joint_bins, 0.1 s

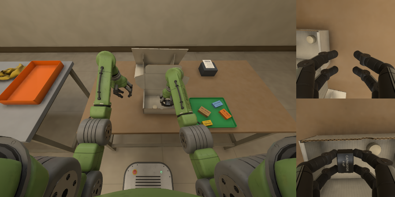R joints -8 -9 79 33 47 -130 -34, 526 -134 82, -1 0 -100, 1 100 0, 26, tips 18 -22 146, 18 21 146, -18 21 146, -18 -22 146. L joints -1 -3 82 36 74 -151 -21, 537 143 170, 0 -17 -98, 0 98 -17, 30, tips 19 23 147, 18 -23 147, -18 -23 146, -18 23 146. Torso joints 703. Base. Head 0 55. Camera 106 0 738, 57 0 -82, 0 -100 0

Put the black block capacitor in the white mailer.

128 129 120 130 123 137 122 24 128 128 128 128 128 128 128 128 128 128 128 128 128 128 128 128 128 128 128 61 128 128 128 128 128 128 128 128 128 128 128 128 128 128 128 128 128 128
